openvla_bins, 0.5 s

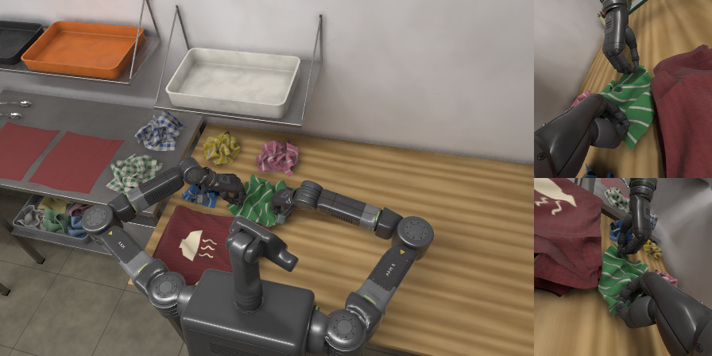R 52 125 1504, 8 61 79, -71 -52 47, 0, tips 17 45 121, 21 59 125, 4 57 125, -12 53 122, -28 55 109. L -108 84 1557, 13 62 77, -97 23 -3, 0, tips 15 -49 121, 21 -56 125, 4 -52 124, -12 -51 122, -28 -53 110. Base. Camera 1293, -10 -62 -78

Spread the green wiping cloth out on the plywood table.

127 125 124 128 128 128 0 128 128 128 128 128 128 128 128 128 128 128 128 128 128 128 128 124 124 128 128 128 0 128 128 128 128 128 128 128 129 128 128 128 128 128 129 128 128 128 128
